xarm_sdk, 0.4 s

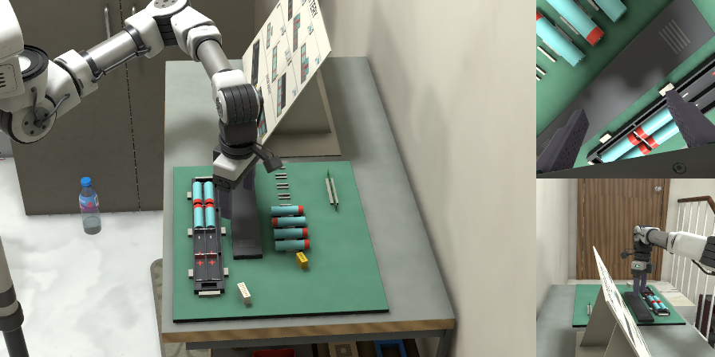R 571 -277 65, 1 4 -100, -79 -61 -3, 82. Camera 55 -1405 1115, 36 69 -63, 90 -44 2
arm.set_servo_cartesian([571.4, -276.7, 65.2, -178.1, 1.1, -52.4])
arm.set_gripper_position(634)

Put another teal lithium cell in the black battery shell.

arm.set_servo_cartesian([651.8, -297.9, 63.4, -180.0, 0.8, -100.2])
